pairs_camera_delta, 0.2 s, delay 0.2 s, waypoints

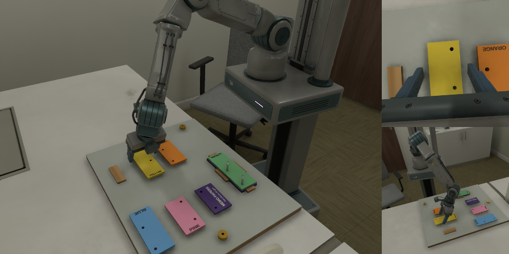R -157 88 955, -24 56 80, 84 -29 46, 76. Base. Camera 645, 0 -83 -55

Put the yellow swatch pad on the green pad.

position x=+0 y=+4 z=+2 rotation rx=-0.2 ry=+0.0 rz=+0.2 | base forward=+0 left=+0 turn_left=+0.0
